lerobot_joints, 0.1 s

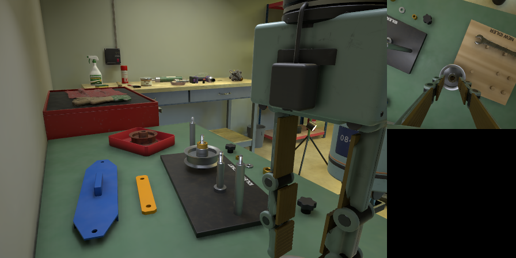R joints -25 54 71 0 55 19, 901 414 103, 0 0 -100, -12 99 0, 46. Torso joints 160. Camera 1119 573 314, -43 -86 -28, -89 45 0
{"j1.pos": -25.5, "j2.pos": 54.1, "j3.pos": 70.8, "j4.pos": 0.0, "j5.pos": 55.2, "j6.pos": 18.5, "grip.pos": 26, "t1.pos": 160.2}

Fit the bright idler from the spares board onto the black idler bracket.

{"j1.pos": -25.6, "j2.pos": 54.6, "j3.pos": 71.4, "j4.pos": 0.1, "j5.pos": 54.0, "j6.pos": 18.6, "grip.pos": 26, "t1.pos": 160.2}
